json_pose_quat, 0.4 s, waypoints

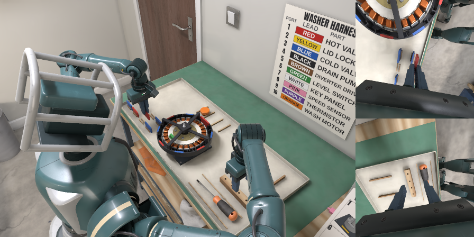R 407 -233 157, 0 1 -100, -100 -1 0, 46. L 339 284 133, -1 1 -100, -100 0 1, 5. Base. Camera 19 -561 878, 36 65 -67, 83 -55 -7
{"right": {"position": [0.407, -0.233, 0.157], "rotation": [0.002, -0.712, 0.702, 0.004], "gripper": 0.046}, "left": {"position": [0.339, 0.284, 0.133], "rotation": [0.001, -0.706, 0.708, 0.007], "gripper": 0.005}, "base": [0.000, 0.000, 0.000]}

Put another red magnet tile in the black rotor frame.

{"right": {"position": [0.407, -0.233, 0.156], "rotation": [0.006, -0.711, 0.703, 0.006]}, "left": {"position": [0.329, 0.171, 0.134], "rotation": [-0.004, -0.707, 0.708, 0.000], "gripper": 0.000}}
